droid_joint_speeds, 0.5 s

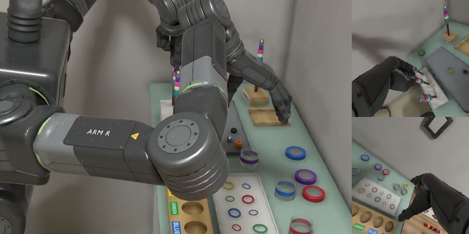R joints 110 35 -71 114 -107 102 -106, 471 -99 1054, 0 0 -100, 100 0 0, 96, tips 15 -12 123, 21 106 124, 4 106 125, -13 107 122, -28 104 102. L joints 140 60 -123 129 89 -113 145, 366 346 963, -1 0 -100, -7 -100 0, 5, tips 15 -38 124, 24 -59 125, 6 -58 125, -9 -40 62, -20 -39 56. Torso joints 207. Base. Camera 235 -1071 1584, 8 87 -48, 100 -7 4

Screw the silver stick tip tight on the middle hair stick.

[0.00, 0.00, 0.00, 0.00, 0.00, 0.00, 0.00, 0.00, 0.000, 0.000, 0.000, 0.000, 0.000, 0.000, 0.000, 0.000, 0.000, 0.000, 0.000, 0.000, 0.000, 0.000, 0.000, 0.18, 0.81, 0.08, 0.36, -0.59, 0.65, -2.07, 1.00, 0.000, 0.000, 0.000, 0.000, 0.000, 0.000, 0.000, 0.000, 0.000, 0.000, -0.002, -0.007, -0.002, -0.002, -0.006, 0.000, 0.000, 0.000, 0.000]
